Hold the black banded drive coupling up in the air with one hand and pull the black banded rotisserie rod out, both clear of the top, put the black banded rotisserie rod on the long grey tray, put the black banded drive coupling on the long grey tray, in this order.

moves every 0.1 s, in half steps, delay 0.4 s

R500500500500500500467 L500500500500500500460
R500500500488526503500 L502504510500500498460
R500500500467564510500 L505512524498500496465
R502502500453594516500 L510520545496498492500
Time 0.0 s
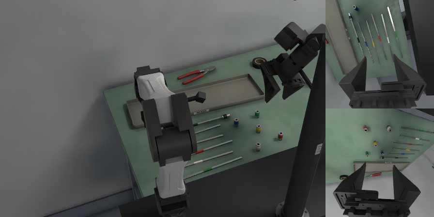C542 R578712482456588514419467451075 L503712457524593529513527404075

R504502500447604517500 L515526565497496488500
R494500510453590516500 L518528575497496486500
R483500527463562512500 L520530577495496486500
R468502548469542510500 L520534575495496486500
R457506568472534509500 L520538575493496486500
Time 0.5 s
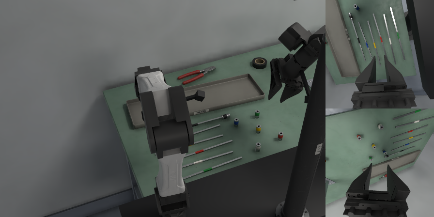C542 R578712482456589514410456499042 L504716462527592527514524404024

R446504583474532509500 L519540571493494486500
R442504589476530509500 L521542569493494486500
R442506589476530509500 L519544567493494486500
R444508587474530509500 L517548565491494486500
R444512587474528507500 L515546559491494486500
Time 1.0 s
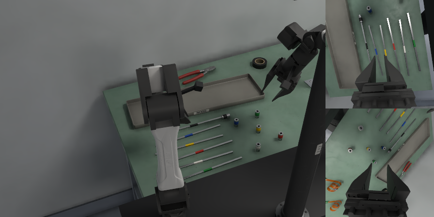C542 R571714492455589508425458551042 L508724479536590524520517404024

R444516587474528507500 L516544551493494488500
R446522583472528507500 L514538539495494490500
R448526582470528505500 L510532531494496492500
R454530576470526505500 L507522520
R461528566470526503500
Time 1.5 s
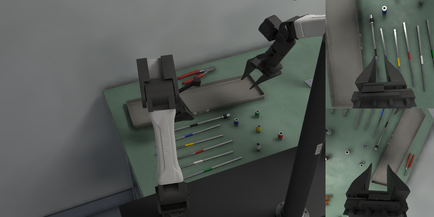C542 R558715512451587500443468575042 L512735494545587520527508404024

R469528551470524503500
R476524537474520503500
R487520523482512501500
hold
hold
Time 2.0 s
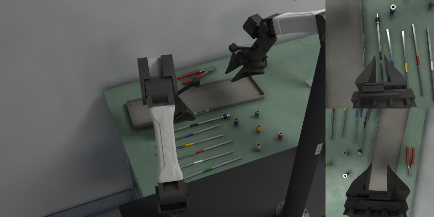C542 R546721529447585492462486591042 L513740499548586519529505405024

hold
L516522505
L526542505498500498500
L528552501
L520550495
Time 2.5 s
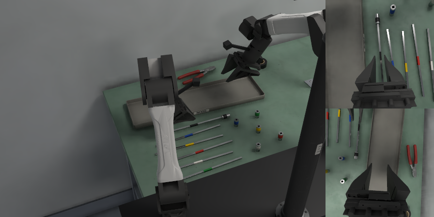C542 R544723533446583488468493594042 L513740499548586519529505405024

L512544495
L508536494
L504526494
hold
hold
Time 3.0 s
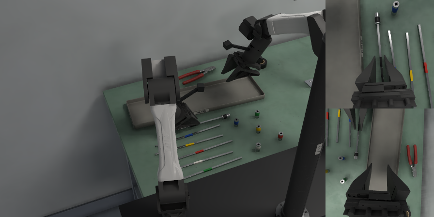C542 R544723533446583488468493594042 L517748500548586519529505405024

L504512494496500500476
hold
hold
hold
L502510494
L502492496498502500500
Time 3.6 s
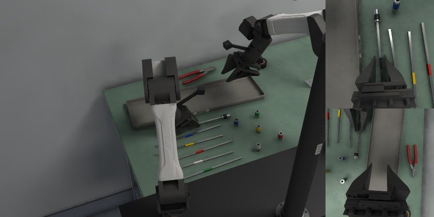C542 R544723533446583488468493594042 L517750500548585519529505405015

L502470502500502502500
L499440516504502502500
L494412540512502503500
L493402568518504503500
L488408587520504503500
L485428595518504503500
L481456593512502503500
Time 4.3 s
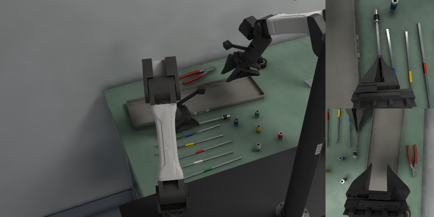C542 R544723533446583488468493594042 L517748499547587516529502404005

L480482579506502502500
L481494561504502502500
L488496535
L495494518
hold
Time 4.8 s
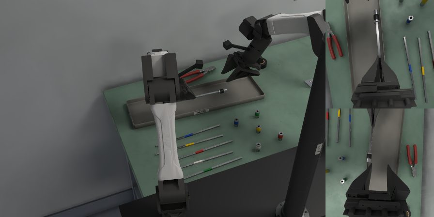C542 R544723533446583488468493594042 L514730518545586526527515405005

hold
hold
R486522501496504500500
R472538499
R468546498498506500500
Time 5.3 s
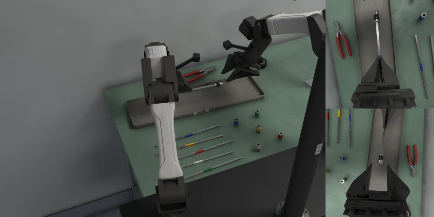C542 R544723533446583488468493594042 L511730525543586526526516405005

R470546493498504498500
R476540491
R482536491
hold
hold
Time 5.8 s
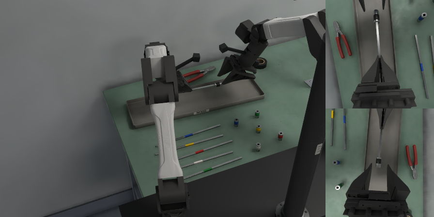C542 R539728533445583489471493595042 L511730525543586526526516405005

hold
R500516498498502496460
R500516498498502496460
R498516496498500498460
hold
R502514500498500498500 L496498504
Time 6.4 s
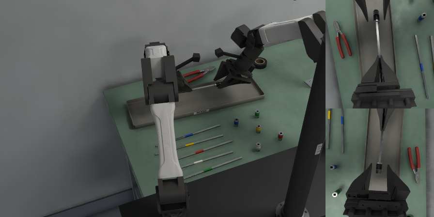C542 R536731532445583489471494595042 L511730525543586526526516405005

R516514507500504494500 L478502501500496504500
R529514513501506488500 L458506500498492510500
R543522518501508484500 L440512497495488516500
R555526523499510480500 L426518494493484518500
R561528527499512478500 L418518496493484520500
R559524525499512480500 L422516494493484518500
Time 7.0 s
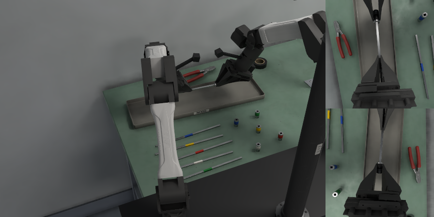C542 R537731533446583489472494596015 L511730526543586527526516405005

R541518516501508486500 L446510495495490514500
R526514505498504490500 L470506497498494510500
R516510501498502494500 L486500497
hold
hold
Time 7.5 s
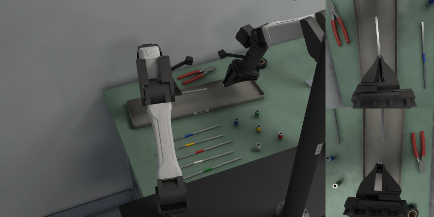C542 R546735537455589493478497597015 L499734525532591525532515407005

hold
L502526500502506492500
L506556500503510484500
L508574502503514480500
L504572498503512480500
L500556496503510484500
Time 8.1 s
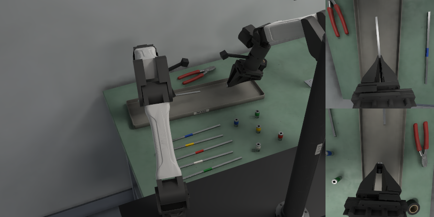C542 R548737538459591493479498598015 L495735524528593525534515407005

L500540498503506488500
L500524500500504492500
L502512502500502494500
hold
hold
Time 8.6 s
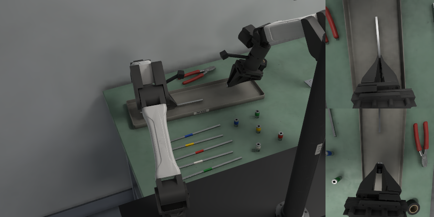C542 R548737538459591493479498598015 L496748524541588525527514405005

L498512500500500498517
hold
hold
hold
R504506500 L500510496
R498518502498498504500 L496492496
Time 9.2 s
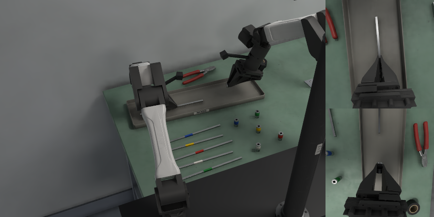C542 R548737538459591493479498598015 L496749525544586525527514405010

R492534504496494510500 L490468498
R486548501491492514500 L484436497
R486554501491492514500 L476408497
R486546505493492514500 L469390486
R488534509497494514500 L465384480
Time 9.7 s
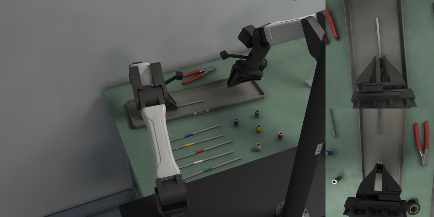C542 R548738538458591493479498598015 L496748525544586525527514405022

R492524510499494512500 L467398476
R496518508500496510500 L473420479
L483450485
L492468494
hold
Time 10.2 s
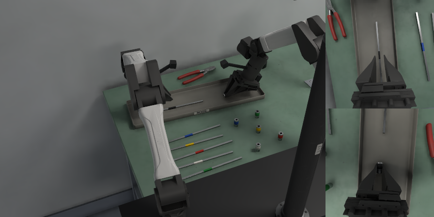C542 R546748537451586484473502596015 L491733521545587522527511404022

hold
R502520504500500498517 L498480502
hold
hold
R504514502
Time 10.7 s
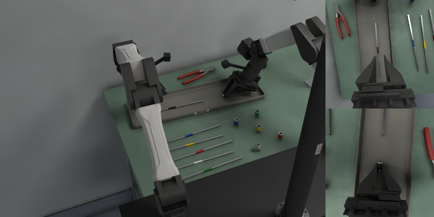C542 R545748538448584483471501596015 L487725518544587523527512404022

R504510502
R506490504
R510466506
R517432511
R525400513
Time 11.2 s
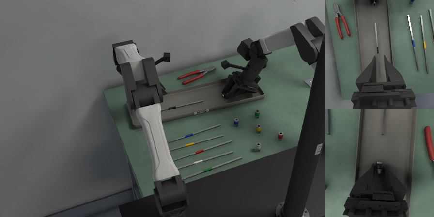C542 R545749538448584483471501596032 L487725518544587523527512404022

R535382514
R544382508
R546404500
R540428496
R526456495
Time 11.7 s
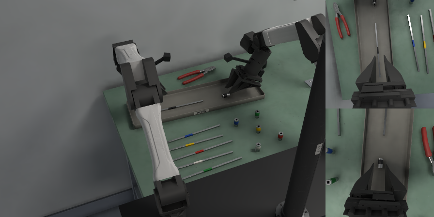C542 R549739538449584481471505596032 L487725518544587523527512404022

hold
hold
hold
hold
hold
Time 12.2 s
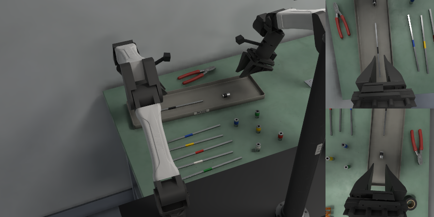C542 R557724538449584483471502596032 L487725518544587523527512404022

hold
hold
hold
hold
hold
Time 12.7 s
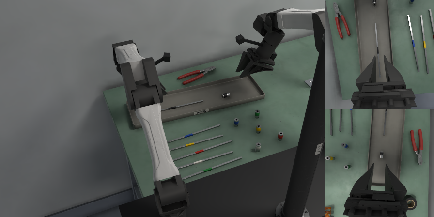C542 R557724538449584483471502596032 L487725518544587523527512404022

hold
hold
hold
hold
hold
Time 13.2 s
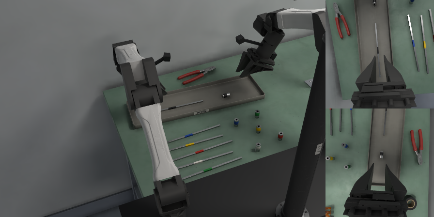C542 R557724538449584483471502596032 L487725518544587523527512404022

done
